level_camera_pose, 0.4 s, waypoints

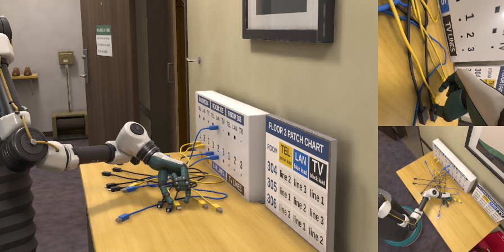R -41 475 1376, 17 79 -60, 96 0 28, 17, tips 14 24 124, 15 69 125, 6 44 74, -10 40 66, -21 39 60. Base. Camera 496, 0 19 98, 100 2 0
R490619594517579440596500528017t500500500i500500500m500500500r500500500l500500500 B500500500

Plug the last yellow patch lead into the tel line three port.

R492620594517579441596500528016t501500500r500500499
